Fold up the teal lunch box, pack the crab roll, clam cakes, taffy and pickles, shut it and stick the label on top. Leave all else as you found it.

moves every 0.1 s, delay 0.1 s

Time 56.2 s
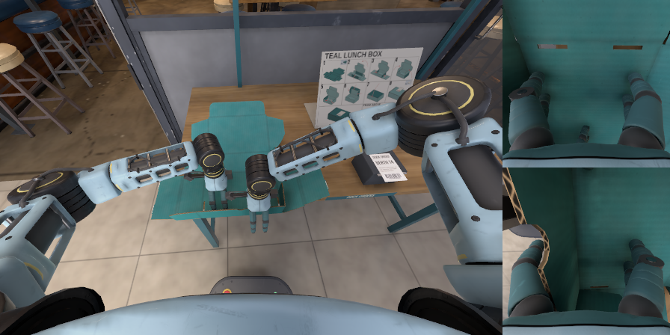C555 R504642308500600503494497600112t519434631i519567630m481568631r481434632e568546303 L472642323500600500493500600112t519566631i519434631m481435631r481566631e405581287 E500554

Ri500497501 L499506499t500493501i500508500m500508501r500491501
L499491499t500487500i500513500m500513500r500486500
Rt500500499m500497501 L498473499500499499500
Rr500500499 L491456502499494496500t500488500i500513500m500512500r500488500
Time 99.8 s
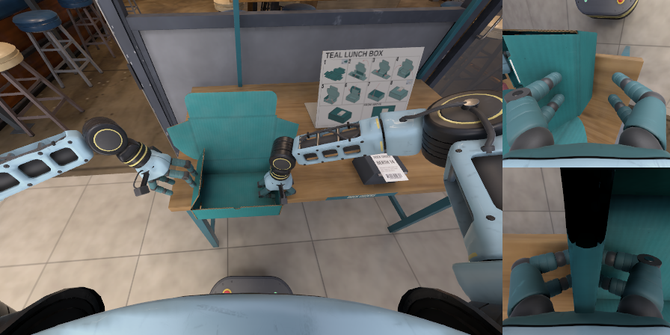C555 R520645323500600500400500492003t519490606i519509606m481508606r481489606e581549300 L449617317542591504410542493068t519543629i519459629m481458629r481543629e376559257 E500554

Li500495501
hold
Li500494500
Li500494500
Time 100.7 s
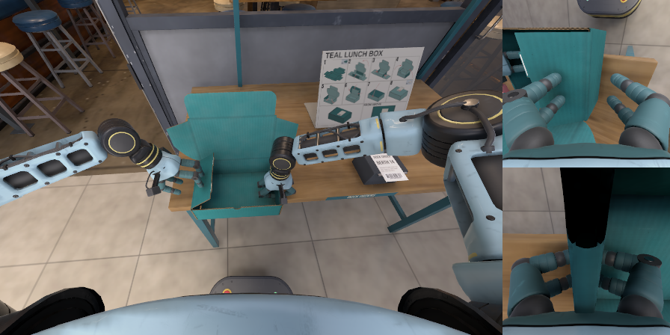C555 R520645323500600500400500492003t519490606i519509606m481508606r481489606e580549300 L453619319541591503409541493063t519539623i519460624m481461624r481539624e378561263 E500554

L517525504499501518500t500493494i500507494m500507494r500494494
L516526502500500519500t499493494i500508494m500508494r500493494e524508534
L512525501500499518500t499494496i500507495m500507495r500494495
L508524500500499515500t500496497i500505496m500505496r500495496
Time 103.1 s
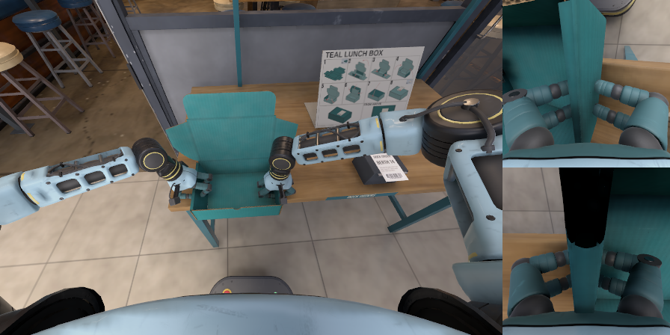C555 R520644323500600500400500491003t519490606i519509606m481508606r481489606e580549300 L457637320537593502407537495016t518515607i519483608m481483608r481515606e383568269 E500554

Lt500497498i500510493m500510493r500495498
Lt500496498m500511492r500494497
Li500511492
Lm500512491r500493496
L499499500500500498500t500495497i500512491
L499500500500500493500i500513490m500513490r500492495
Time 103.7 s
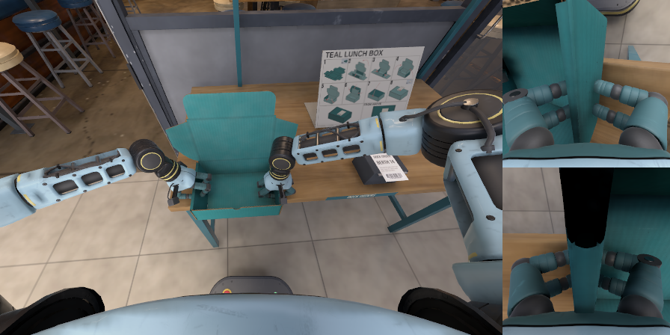C555 R520644323500600500400500491003t519490606i519509606m481508606r481489606e580549300 L457637320540592503408540495016t518515607i519483609m481484609r481515606e382568268 E500554

L498502500500500488500
L498501500501500486500t500494497i500514489m500514489r500491495
L499500501501500488500i500515488m500515488
L499500501501499491500t500494497i500516486m500516486
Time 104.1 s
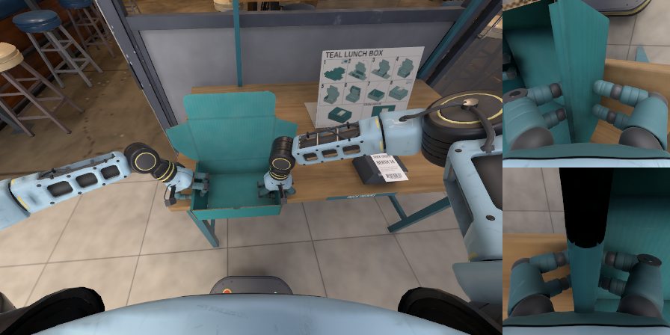C555 R520644323500600500400500491003t519490606i519509606m481508606r481489606e580549300 L458637320549587502413549495016t518515606i519482610m481483610r481515605e381568266 E500554

Lt500494496i500517484m500517484r500491495
hold
Lt500493496i500518483m500519483r500490495
Li500519482m500519482
hold
L499501500500500506500t500492495i500520480m500520480r500489494
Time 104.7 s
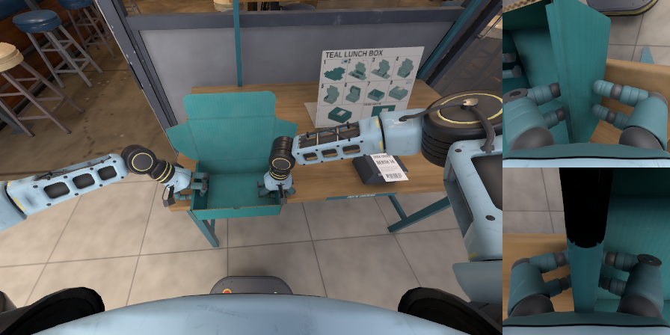C555 R520644323500600500400500491003t519490606i519509606m481508606r481489606e580549300 L458637320552585503415553495016t518515606i519482610m481483610r481514605e380568264 E500554

L499503499499500523500
L498505500498500537500i500520479m500521479r500488493
L496506500498500543500e532500546
L496505501t500491494i500518484m500518484r500486492
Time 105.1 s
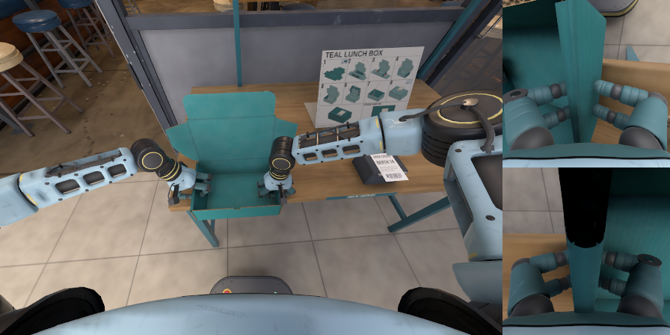C555 R520644323500600500400500491003t519490606i519509606m481508606r481489606e580549300 L457638320532595501405532495014t518515606i519485607m481485607r481515606e384568270 E500554

L496503501500500500500t500490493i500516487m500516487r500484490
L498501500501500474500t500489492i500515489m500515489r500483487
L499499500502500458500
L499498501503499460500
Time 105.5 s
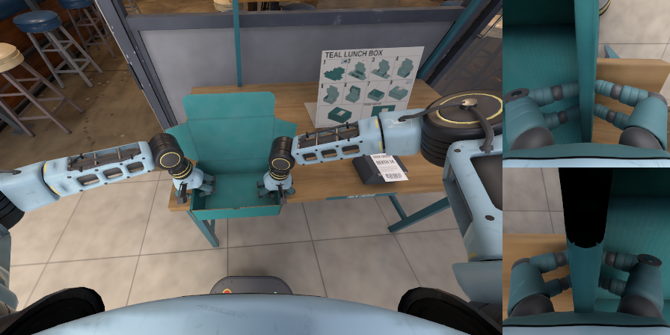C555 R519645323500600500400500491003t519490606i519509606m481508606r481489606e579549300 L456638320520598500402520495010t519514606i519488603m481488604r481514606e386568274 E500554

L500497502503499474500t500491492i500513490m500513491r500485489
L500498502t500491493i500515487m500514488r500486490
Li500516485m500515486
Li500516484m500516485
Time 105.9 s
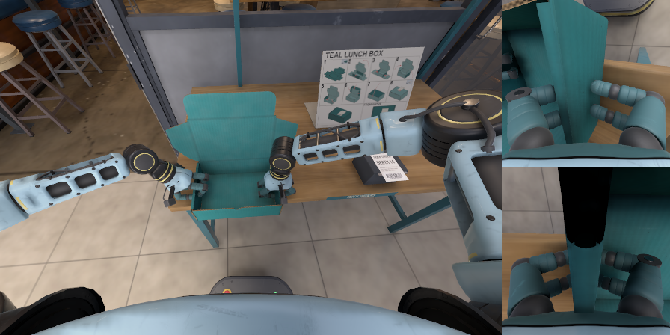C555 R520645323500600500400500491003t519490606i519509606m481508606r481489606e580549300 L457637320551586502414551495008t519512606i519488606m481489607r481512605e381568265 E500554

hold
L500500501501500499500t500492494i500515485m500515486r500487491
L500503501500500510500t500495496i500512489m500511490r500491495
L500506500499500522500t500497498i500508493m500507494r500495498
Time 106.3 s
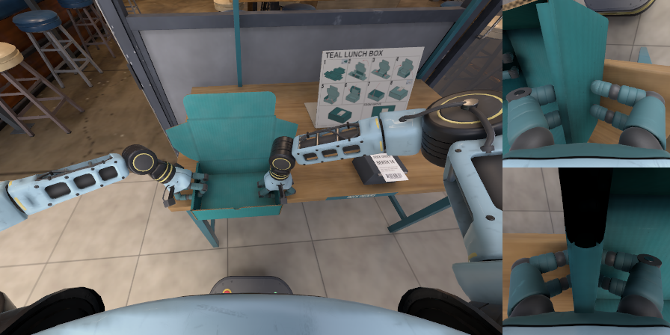C555 R520645323500600500400500491003t519490606i519509606m481508606r481489606e580549300 L457638320550587503414550495008t519512606i519488606m481489607r481512605e381568265 E500554

L499509500498500531500t500499499i500505495m500505496r500498500
L498512501498500533500t500501500i500503497m500502498r500500501e526503537
L498515501499500530500t500501501i500501500m500500501r500501502
L498515501499500524500i500499501m500499501r500502502
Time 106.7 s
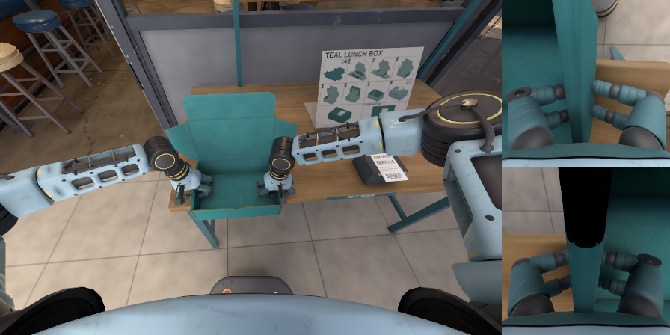C555 R520645323500600500400500491003t519490606i519509606m481508606r481489606e580549300 L456640320518598500402518494007t519513606i519490604m481490605r481512605e386569274 E500554

L499513501500500515500t500501500i500498502m500498501
L500512500t500498500i500501502m500501501r500498501
L500510500m500502500r500497499
L500510499r500498499
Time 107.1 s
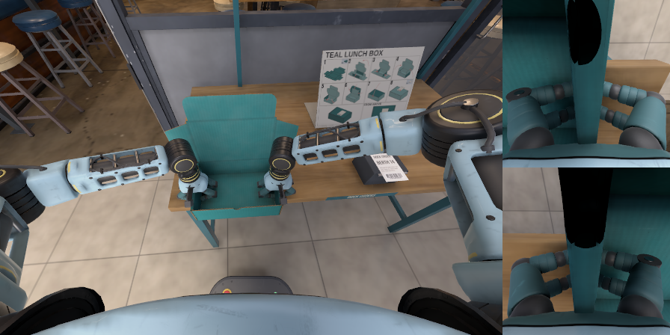C555 R520645323500600500400500491003t519490606i519509606m481508606r481489606e580549300 L455644320501600500400501494008t519513606i519489606m481489606r481513607e393570281 E500554

L500511499i500502500m500502500r500498499
L500512499m500502500
L500512499r500498500
hold
